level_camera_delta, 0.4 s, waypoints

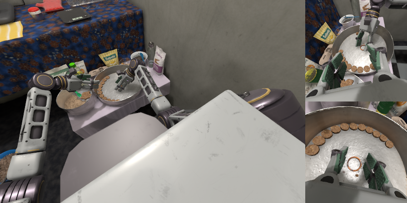R -246 645 582, -67 74 -6, -8 1 100, 55. L -357 506 489, 47 61 64, 81 -1 -59, 70. Camera 679, 0 83 56, 100 0 0

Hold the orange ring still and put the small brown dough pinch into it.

R513465516503484488500 L500500500
